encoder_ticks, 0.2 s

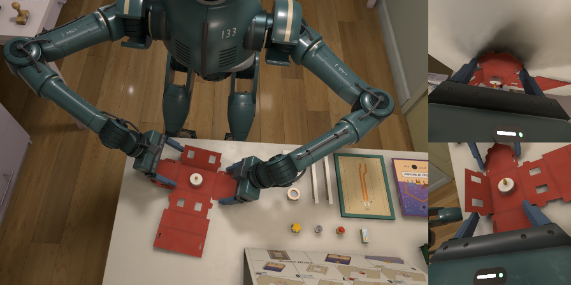R joints 100 47 -111 113 -58 36 -36, 416 -43 32, 1 71 -70, 99 -10 -9, 95. L joints 84 50 -90 103 112 -61 -51, 450 108 16, -5 -58 -81, 100 -10 1, 91. Torso joints 249. Base. Camera 820 92 944, -48 -4 -88, -12 99 3
3184,2586,789,3334,1383,2463,1637,95,3009,2622,1025,3218,3327,1350,1468,91,249,0,0,2048

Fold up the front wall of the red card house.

3194,2571,796,3301,1390,2471,1616,95,3008,2621,1026,3217,3330,1348,1464,88,249,0,0,2048
